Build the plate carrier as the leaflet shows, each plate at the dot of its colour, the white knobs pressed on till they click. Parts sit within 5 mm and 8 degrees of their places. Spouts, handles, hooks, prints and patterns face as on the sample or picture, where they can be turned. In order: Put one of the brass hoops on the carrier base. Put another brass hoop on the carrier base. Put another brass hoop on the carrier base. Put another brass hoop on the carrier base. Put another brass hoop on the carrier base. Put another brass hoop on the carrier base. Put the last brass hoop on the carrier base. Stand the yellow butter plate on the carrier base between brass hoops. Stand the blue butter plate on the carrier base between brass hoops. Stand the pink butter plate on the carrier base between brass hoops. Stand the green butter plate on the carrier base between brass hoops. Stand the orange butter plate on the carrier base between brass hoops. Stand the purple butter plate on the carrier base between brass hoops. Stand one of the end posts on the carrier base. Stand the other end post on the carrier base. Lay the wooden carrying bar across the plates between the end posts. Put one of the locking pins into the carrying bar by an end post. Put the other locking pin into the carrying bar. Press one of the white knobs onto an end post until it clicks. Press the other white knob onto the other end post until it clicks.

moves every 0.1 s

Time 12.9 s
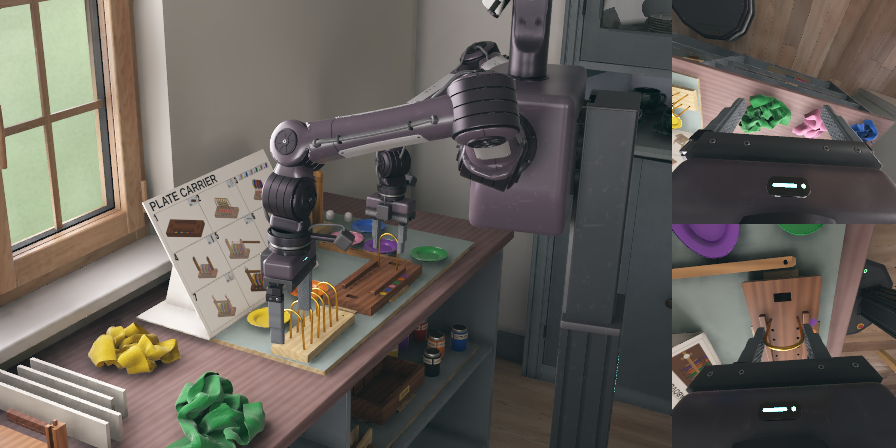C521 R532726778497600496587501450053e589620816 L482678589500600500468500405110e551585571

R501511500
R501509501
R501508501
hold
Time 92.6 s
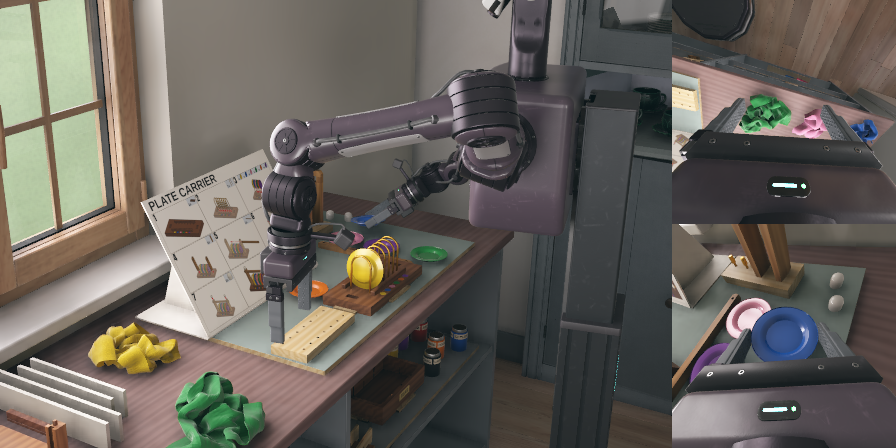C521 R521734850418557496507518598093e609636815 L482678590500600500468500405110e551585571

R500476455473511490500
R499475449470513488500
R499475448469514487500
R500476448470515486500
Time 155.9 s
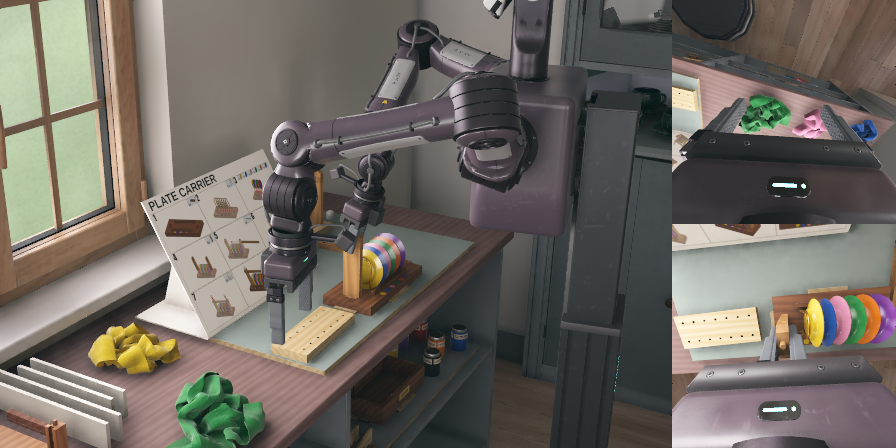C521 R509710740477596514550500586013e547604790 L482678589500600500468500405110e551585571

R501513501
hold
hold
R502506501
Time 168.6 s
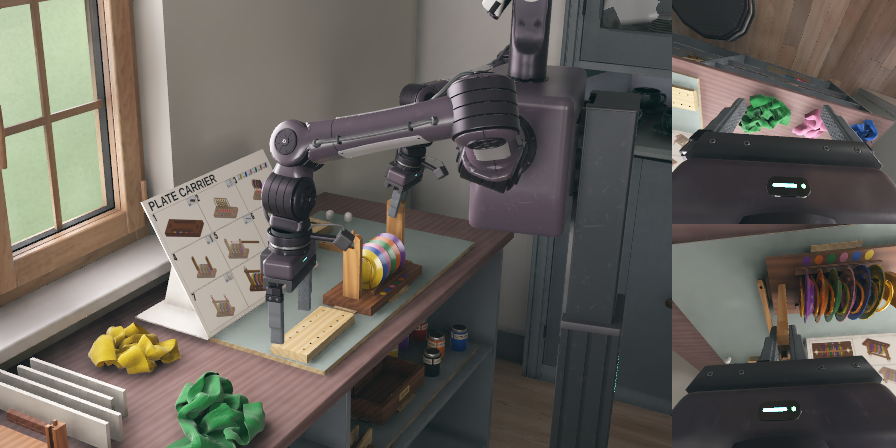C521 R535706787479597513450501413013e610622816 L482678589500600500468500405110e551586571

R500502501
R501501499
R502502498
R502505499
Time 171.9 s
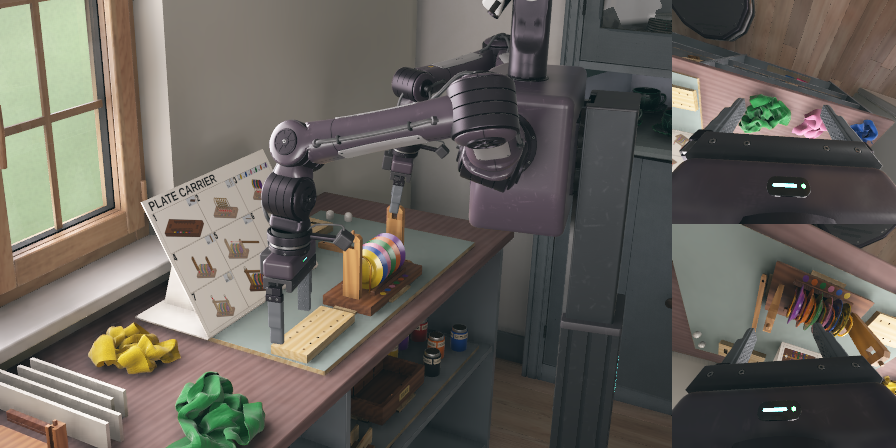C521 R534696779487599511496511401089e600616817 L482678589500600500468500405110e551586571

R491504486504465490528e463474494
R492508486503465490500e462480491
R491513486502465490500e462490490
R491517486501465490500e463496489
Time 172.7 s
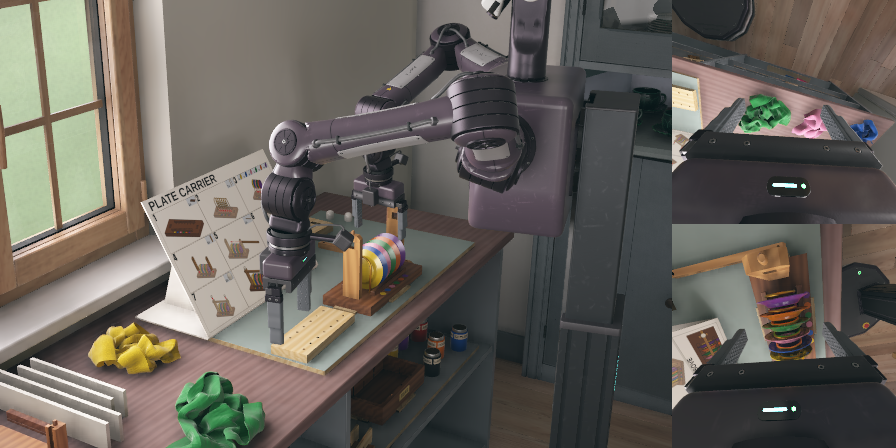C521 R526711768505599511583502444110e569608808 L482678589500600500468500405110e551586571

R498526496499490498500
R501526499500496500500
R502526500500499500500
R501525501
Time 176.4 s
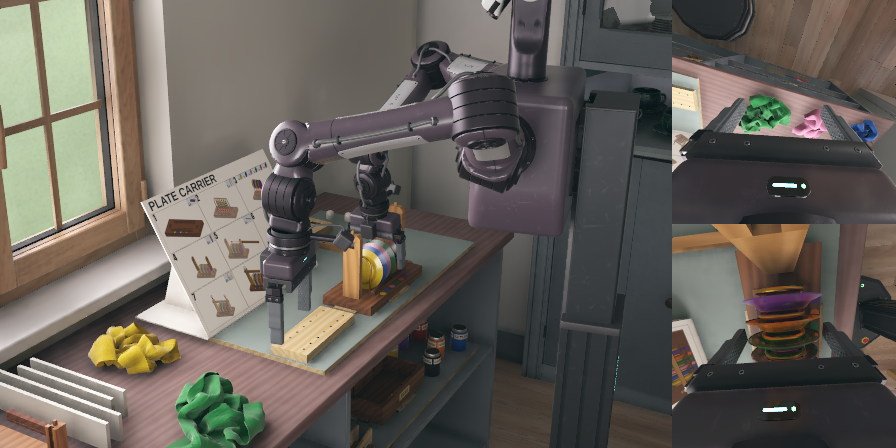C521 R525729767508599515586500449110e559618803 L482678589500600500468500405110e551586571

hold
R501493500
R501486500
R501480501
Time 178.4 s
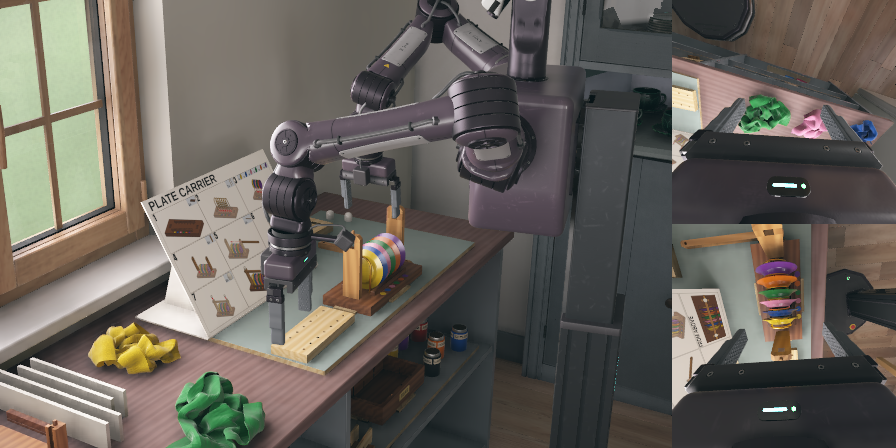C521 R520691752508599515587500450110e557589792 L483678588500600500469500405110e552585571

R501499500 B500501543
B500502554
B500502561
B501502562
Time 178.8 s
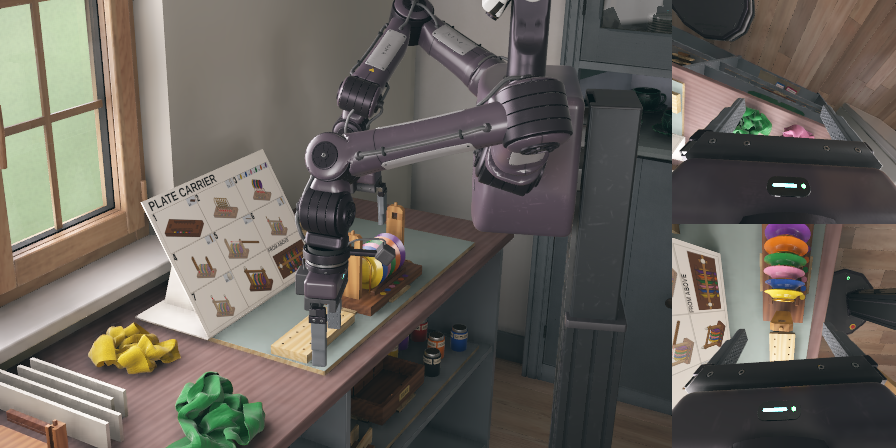C521 R510691738506599516594500465110e540589783 L499678570500600500484500401110e570585564

B501501556
B500501544
B500501529
B500500512
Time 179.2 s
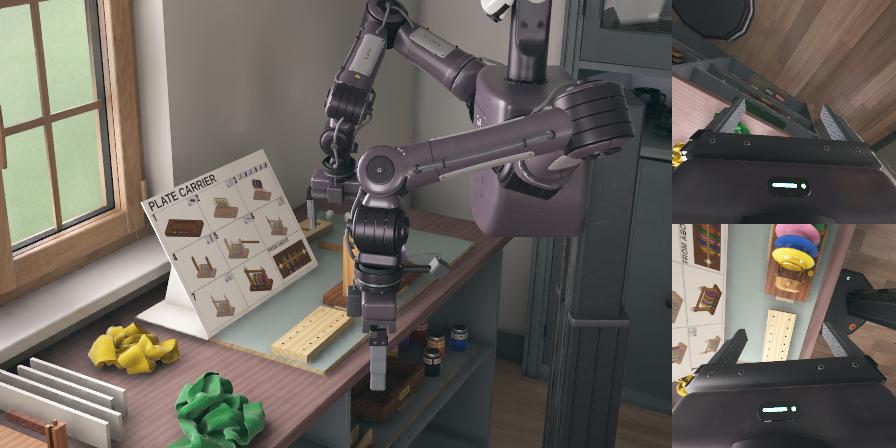C521 R502691724504599517598500478110e526589773 L515678556500600500498500400110e587585560

hold
hold
hold
hold
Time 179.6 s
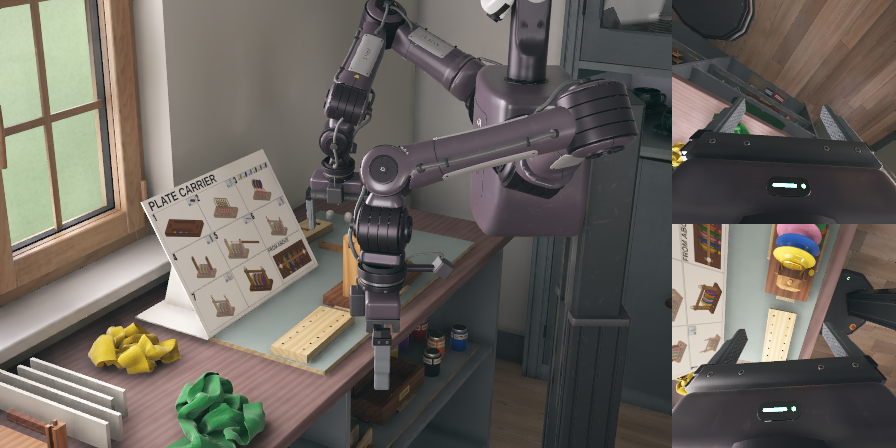C521 R502691724503599517598500478110e526589773 L515678557500600500498500400110e587585560

hold
hold
hold
hold
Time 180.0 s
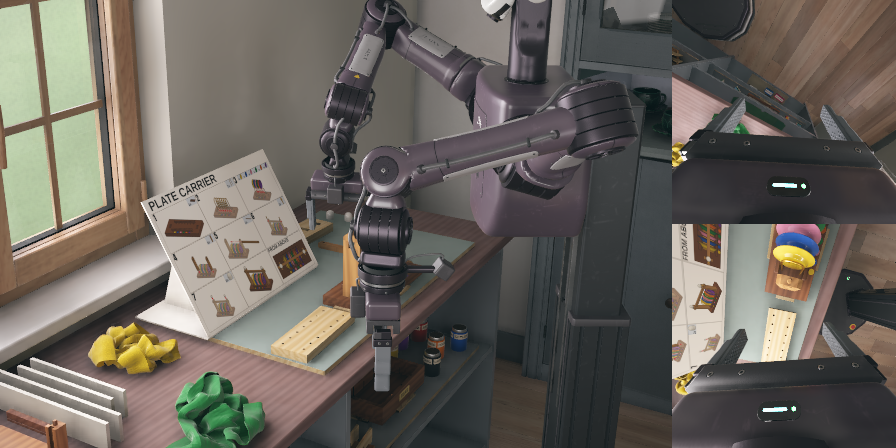C521 R502691724503599517598500478110e526589773 L516678556500600500499500400110e587585560

hold
hold
R500499512500506501460
R498498524499512502460
R497498536498518503460
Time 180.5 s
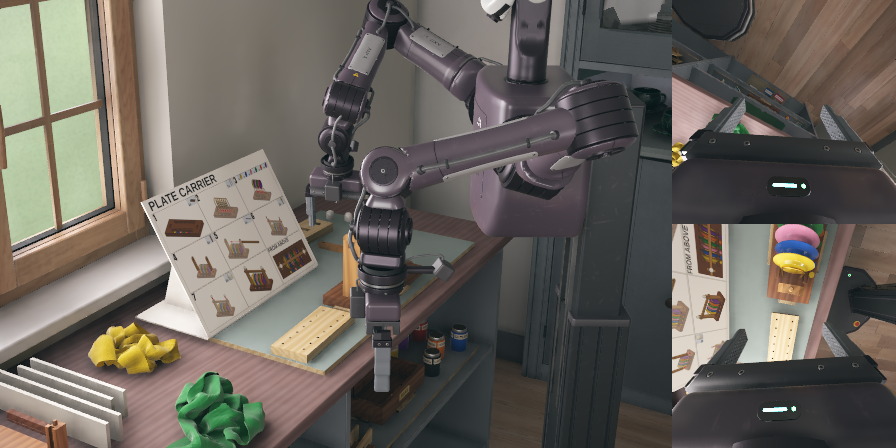C521 R502691729503599516595502470104e528590778 L516678556500600500499500400110e587585560

R496498544498522504460
R496499549499524504460e527508533
R496500550499525504460e528509530
R495504548499525504460e527514528
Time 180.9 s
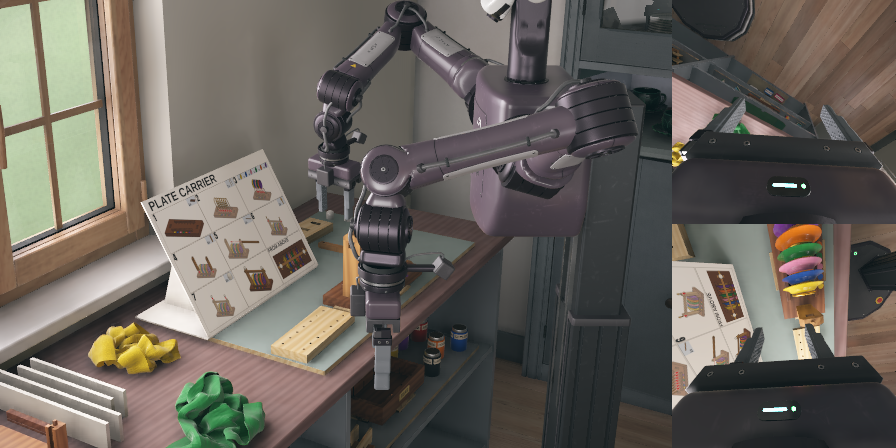C521 R500690750503599512578506438051e541594794 L516678556500600500499500400110e587585560

R495509547499525503470e525516525
R495514547499525503500e522518521
R495518547499524503500e520519518
R496521547498524503500e518518514
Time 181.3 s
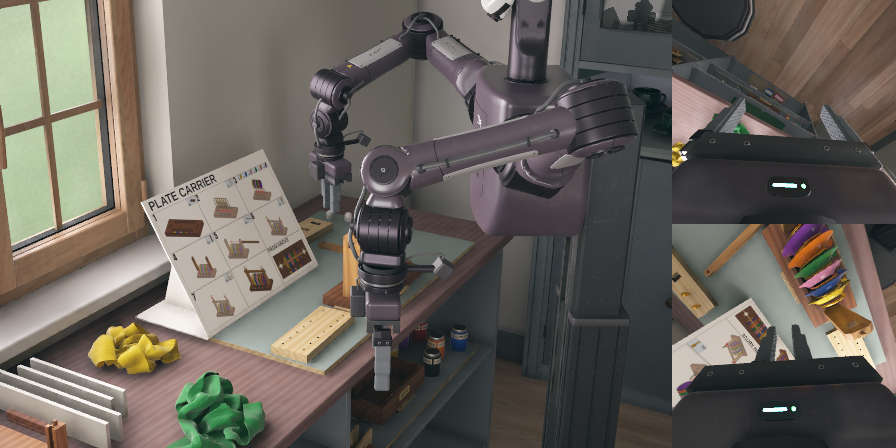C521 R497696770502600509549507413021e552602804 L516678556500600500499500400110e587585560

R495520546498524503500e516521512
R495520545499524503500e513523510
R496520545499524502500e511521508
R495520545499524502500e507516505
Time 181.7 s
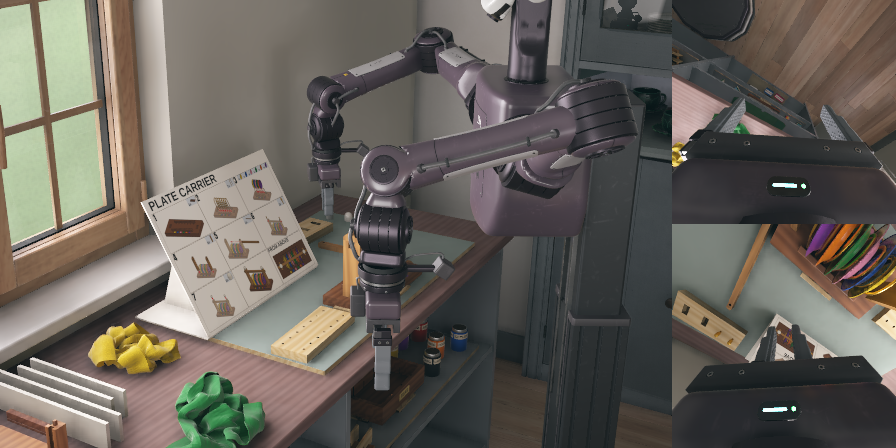C521 R495706791502600506513505401021e559612809 L516678556500600500499500400110e587585560

R495520545498523502500e504514503
R495520545498523502500e501514502
R495521544499524502500e496513500
R496525541499522501500
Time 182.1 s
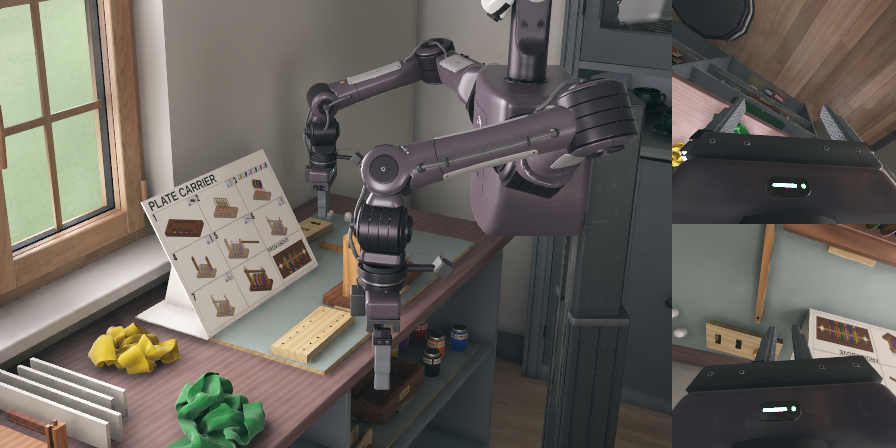C521 R493715811501600502476502403021e560618810 L516678556500600500499500400110e587585560

R497528536498519501500
R497532528499515501500e484516494
R498536520500511501500e483517493
R499533512500507501500
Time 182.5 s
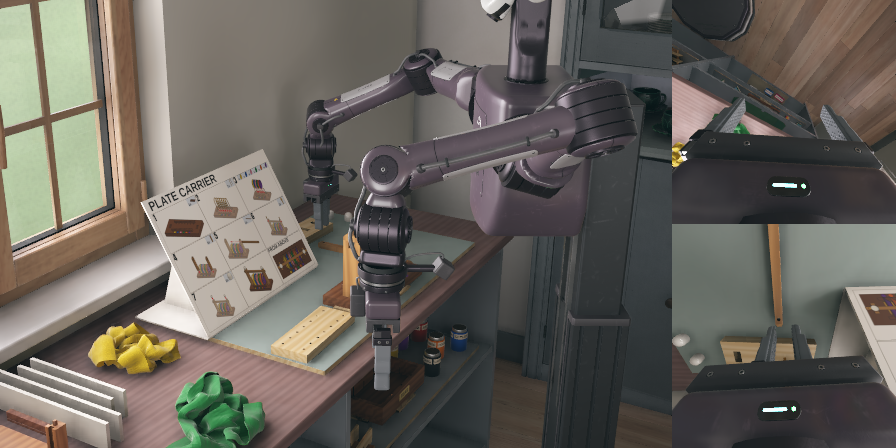C521 R491730824501600500453500412021e554624807 L516678557500600500499500400110e587586560

R499524507500504501500
R500512503
hold
R501499499
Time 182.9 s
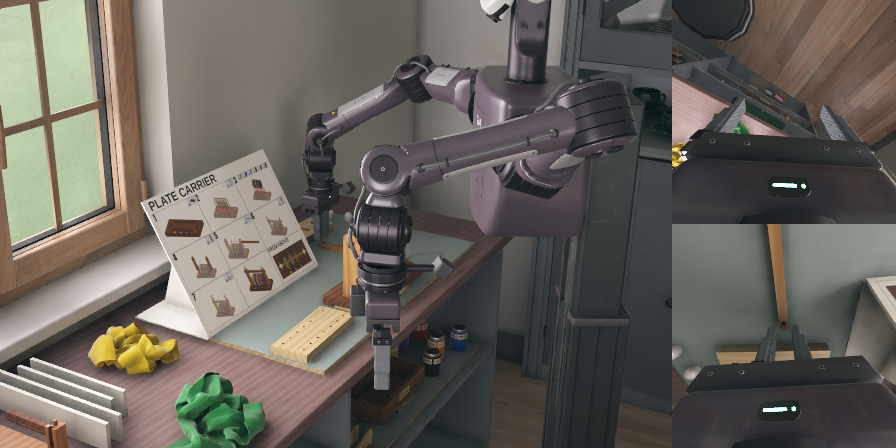C521 R491737826500600500450500413021e551627806 L516678557500600500499500400110e587586560

hold
hold
hold
hold
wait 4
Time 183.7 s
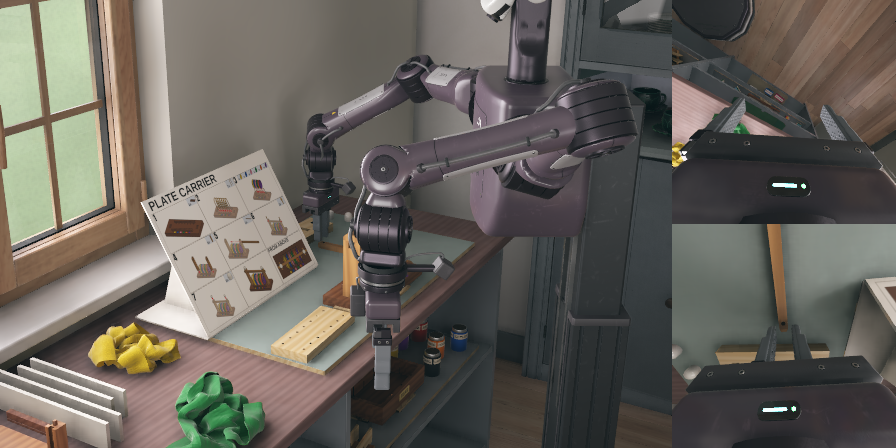C521 R491737826500600500450500413021e551627806 L516678557500600500499500400110e587586560

R502505500
R502511500
R501513500
R501512500
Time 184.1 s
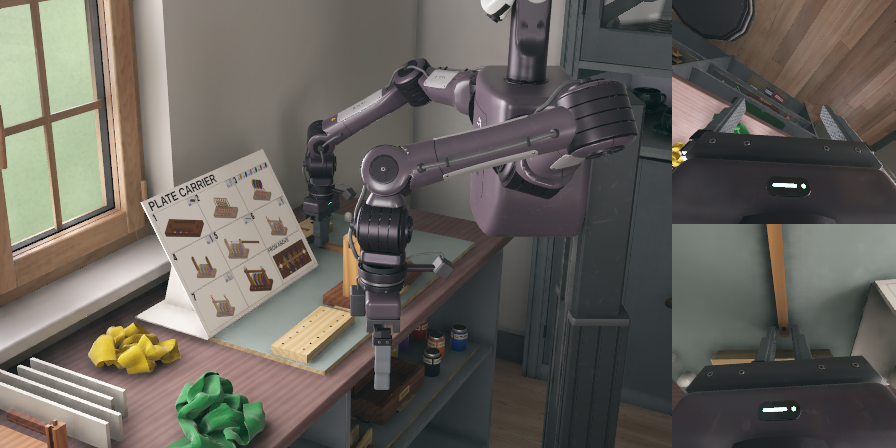C521 R491742826500600500450500413021e549629805 L516678557500600500499500400110e587586560

R501508500
hold
hold
R501499500500500500486
hold
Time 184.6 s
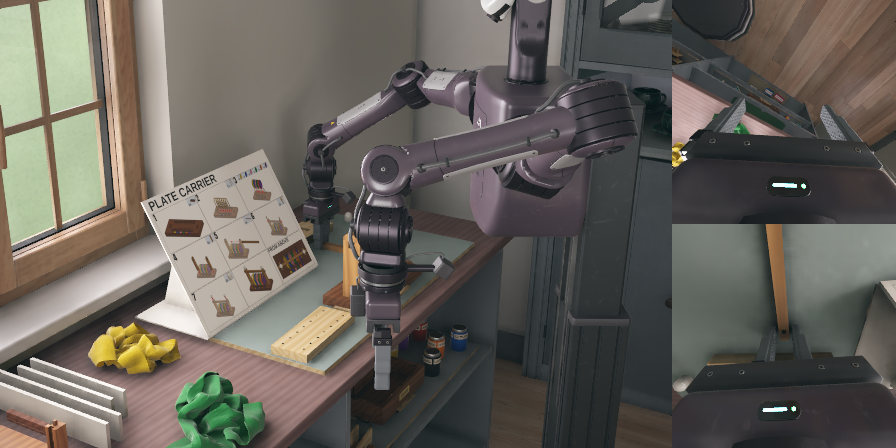C521 R491743826500600500450500413021e549630804 L516678557500600500499500400110e587586560

R501499500
hold
hold
hold
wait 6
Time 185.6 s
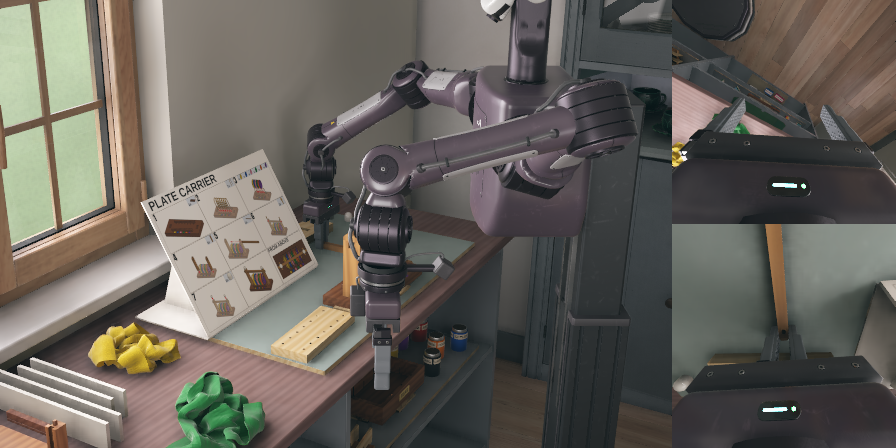C521 R491743826500600500450500413013e549630804 L516678557500600500499500400110e587586560

R501492499
R501484498
R501474496500499500500
R501465493500498500500
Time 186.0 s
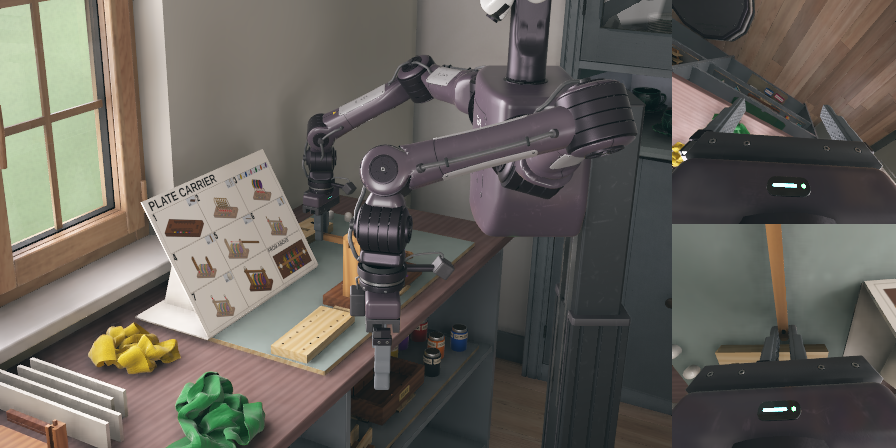C521 R491735825500600500451500413013e552627806 L516678557500600500499500400110e587586560

R500456489500497500500
R500450487500496500500
R500448486499496499500e510484503
R499448485499496499500e506485502
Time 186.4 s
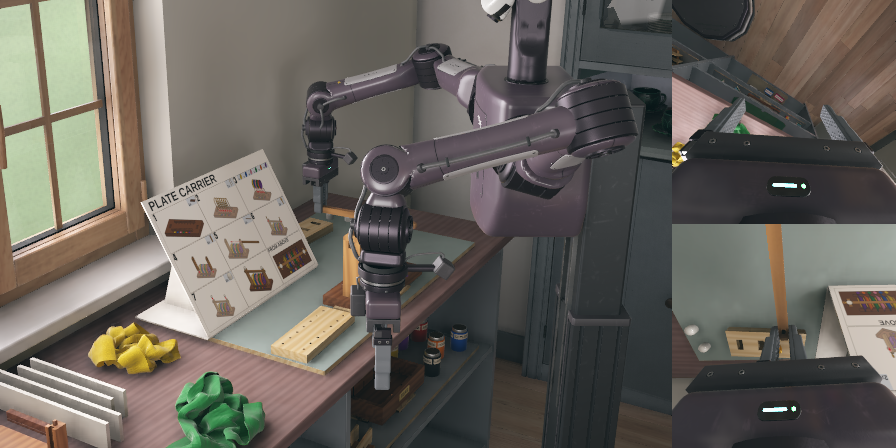C521 R491713820500600500456500410013e559620809 L516678557500600500499500400110e587586560

R498449482500495500500e505488501
R498453478500494500500e502490500
R498461470500491499500e498486498
R497470462500489499500e492480495
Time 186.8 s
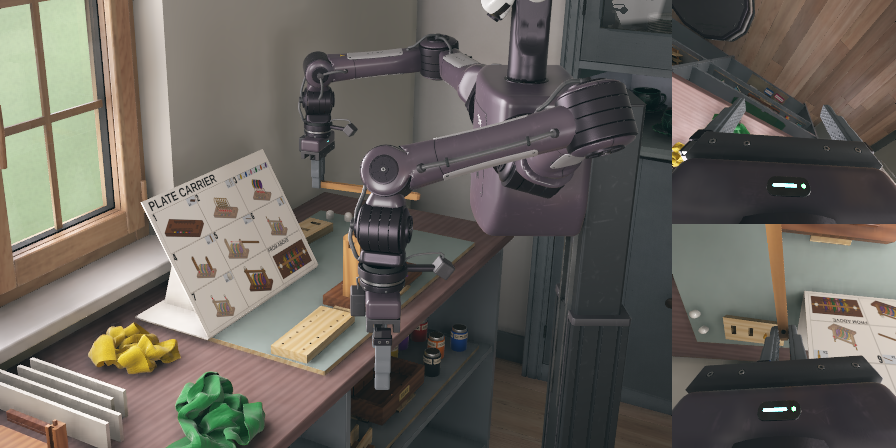C521 R489694808500600500468500405013e562615810 L516678557500600500499500400110e587585560

R495480454500487500500e489483494
R495489449500485500500e486488493
R495496447500484499500
R495499447499484499500
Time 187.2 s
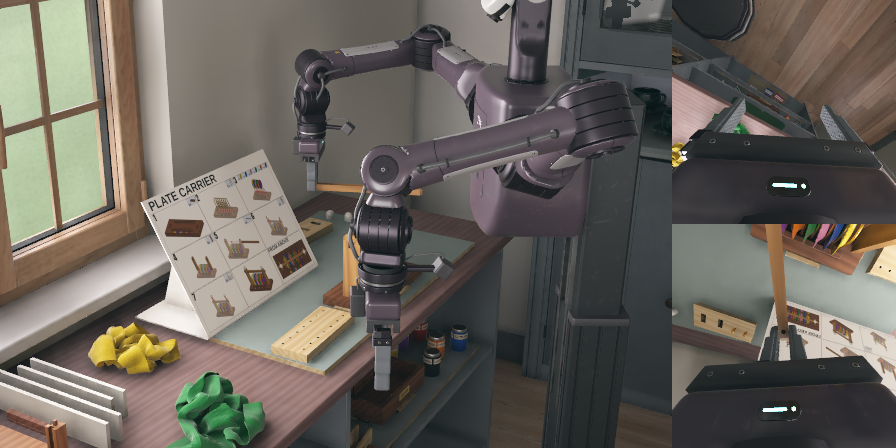C521 R486690786500600501490501401013e556609807 L516678556500600500499500400110e587586560

R494500446499485500500
R494499446499484500500
R495499446500484500500e472488481
R495500446500484500500e471481476
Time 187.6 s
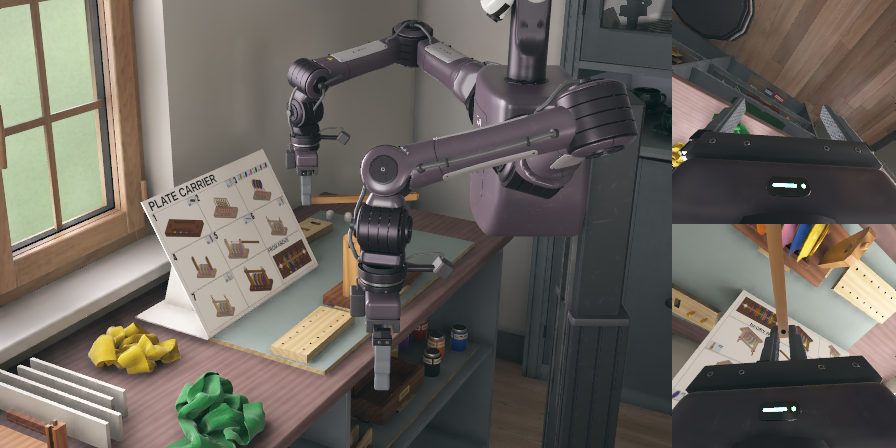C521 R483690762500600501514501401013e545605800 L516678556500600500499500400110e587585560

R494499447499484500500e471482473
R494499447499484500500e471488471
R495499447500484500500
R495499447500484500500
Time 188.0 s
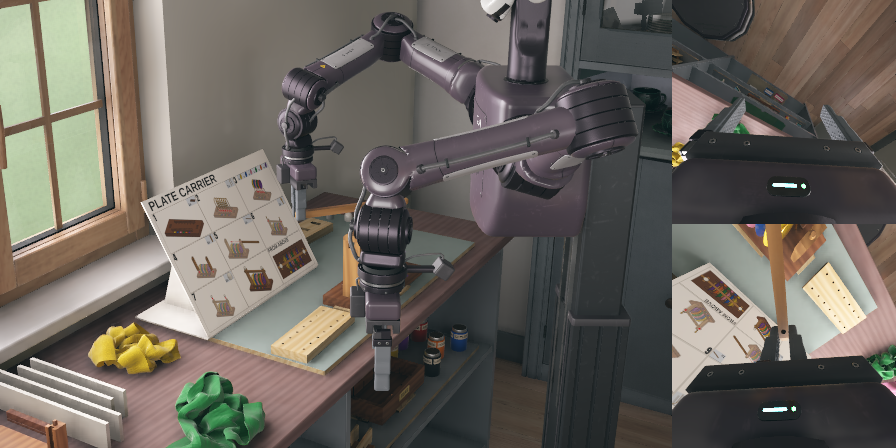C521 R479690737500600501538501408013e532599788 L516678556500600500499500400110e587585560

R495499447499484500500
R495500447499485500500e475496462
R494500448499485500500e477495458
R494499448500484501500
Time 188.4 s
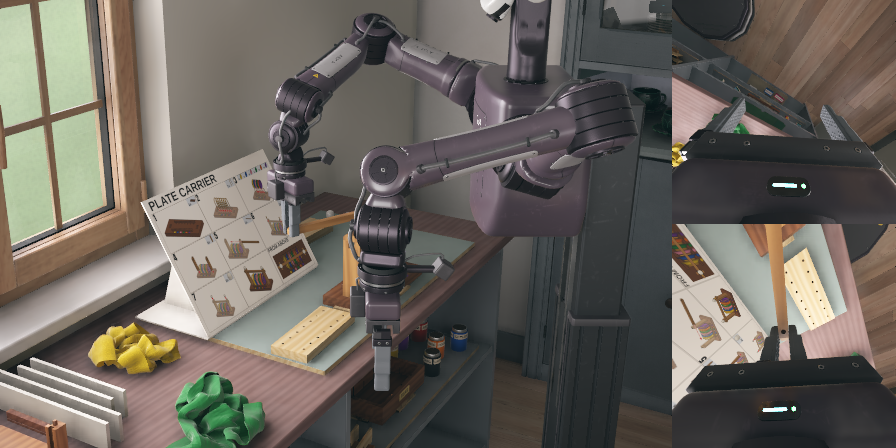C521 R476690713500600500559500420013e521597771 L516678556500600500499500400110e587585560

R495499447500484501500
R495500448500484500500
R495504450499485500500
R495510453499486500500e490507452
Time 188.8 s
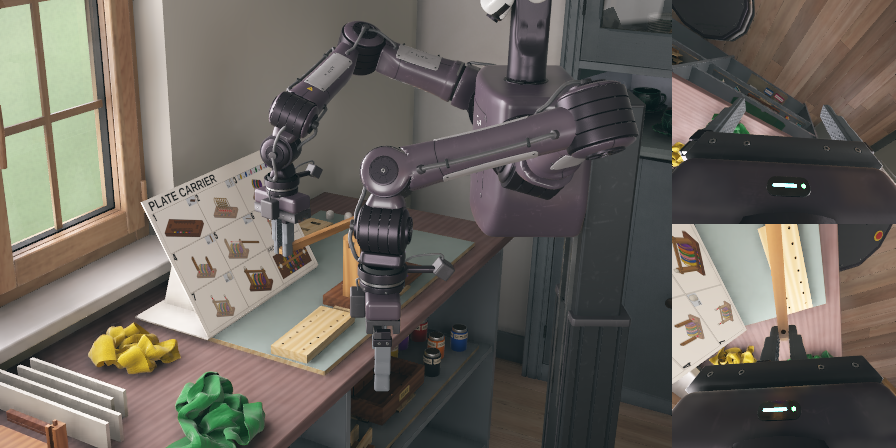C521 R473692690500600500577500436013e513598751 L516678556500600500499500400110e587585560

R496520460500488500500e493510455
R497528468500490501500e494517462
R500529479499492501500e494523476
R502526492499495500500
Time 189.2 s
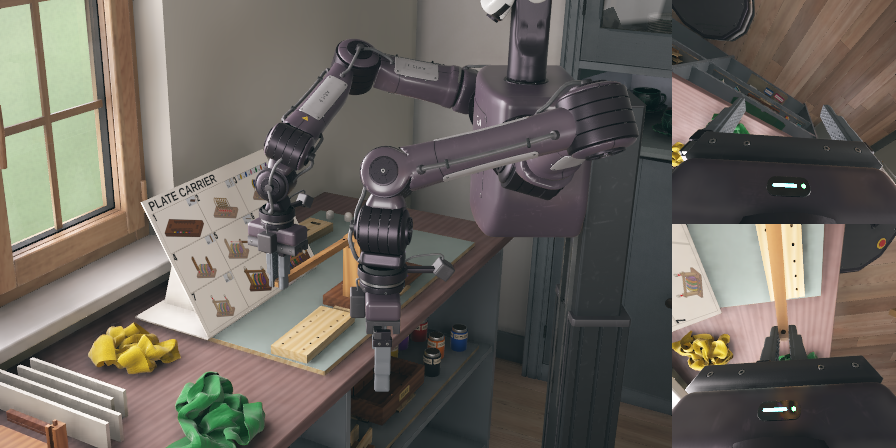C521 R472704677500600500585500448013e510605736 L516678556500600500499500400110e587585560

R505516503
R507507510500499501500
R508501511
R507499509
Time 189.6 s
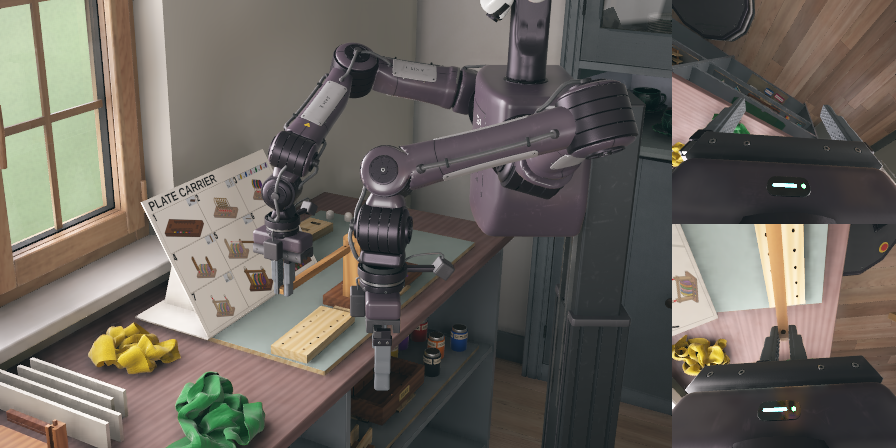C521 R474707680500600500586500449013e510607739 L516678556500600500499500400110e587585560

R504499505
hold
hold
hold
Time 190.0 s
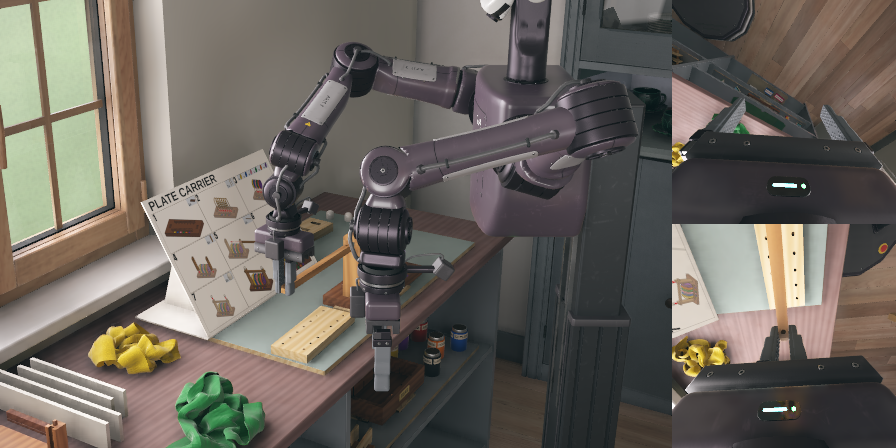C521 R474707681500600500586500449013e510607740 L516678556500600500499500400110e587585560

hold
R501499503
R501500503
hold
hold
